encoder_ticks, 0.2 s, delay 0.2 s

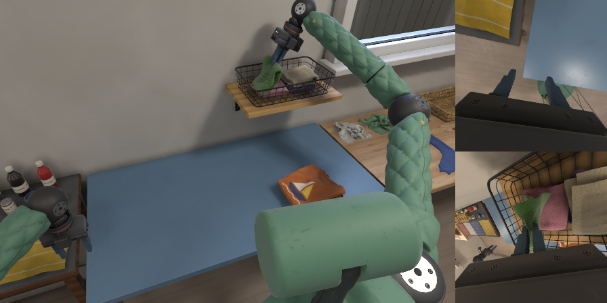R joints 107 48 -77 71 -66 100 -141, 886 -380 1239, 9 43 -90, -10 -89 -44, 8. L joints 105 83 -97 129 96 -95 41, 550 447 943, 0 0 -100, -9 -100 0, 61. Torso joints 534. Base. Camera -73 221 1714, 71 -29 -64, -39 -92 -1
3261,2597,1168,2856,1296,3186,438,8,3242,2997,949,3514,3141,967,2509,61,534,0,0,2048

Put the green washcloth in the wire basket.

3247,2616,1170,2862,1293,3182,422,4,3242,2997,949,3514,3141,967,2509,61,534,0,0,2048
